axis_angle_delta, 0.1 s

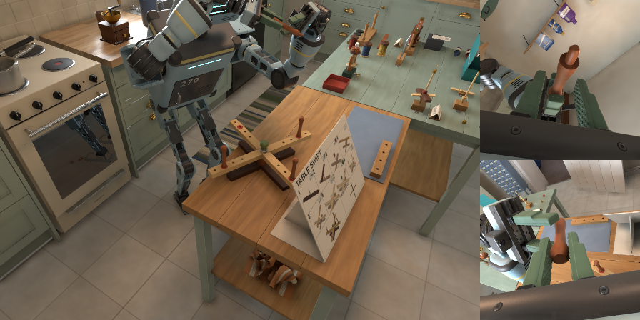R 554 56 1316, 54 74 -41, 70 -66 -28, 20. L 567 90 1303, 25 -97 5, 45 16 88, 36. Base. Camera 1324 -670 1661, -59 46 -67, 59 81 3

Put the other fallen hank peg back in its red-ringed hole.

right position: 0.0 0.0 0.0; gripper: 1.8
left position: -0.4 1.8 -0.1
base: 0.0 0.0 0.0
